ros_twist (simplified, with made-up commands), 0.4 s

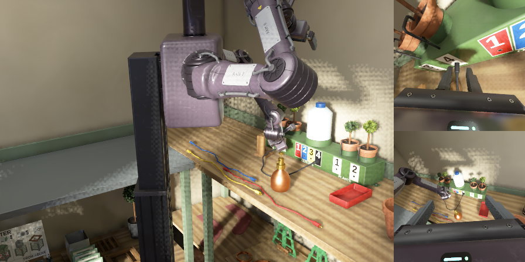R 365 -24 622, 43 75 -50, 83 -55 -11, 110. L 467 554 66, 36 74 -57, 30 -67 -68, 28. Base. Camera 49 -1255 758, 0 95 -32, 100 -1 -4

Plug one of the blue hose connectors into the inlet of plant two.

right_twist: {linear: {x: -0.002, y: 0.000, z: 0.001}, angular: {x: 0.00, y: 0.00, z: 0.00}}
right_gripper: {position: 0.110}
left_twist: {linear: {x: -0.055, y: -0.108, z: 0.039}, angular: {x: -0.31, y: -0.06, z: -0.63}}
left_gripper: {position: 0.028}
cmd_vel: {linear: {x: 0.000, y: 0.000}, angular: {z: 0.000}}
